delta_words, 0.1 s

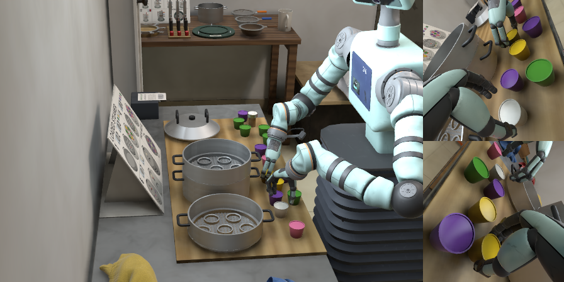R 195 956 1700, -20 98 6, -31 0 -95, 37, tips 13 13 105, 17 63 105, 3 62 106. L 220 919 1502, 0 100 0, 68 0 -74, 56, tips 13 -5 105, 18 -74 106, 4 -74 105. Base. Camera 999, 1 44 90, 100 -1 0

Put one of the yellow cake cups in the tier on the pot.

R up 8 close 15t501508498i500496499m500497499 L close 1t500500500i500500500m500499500
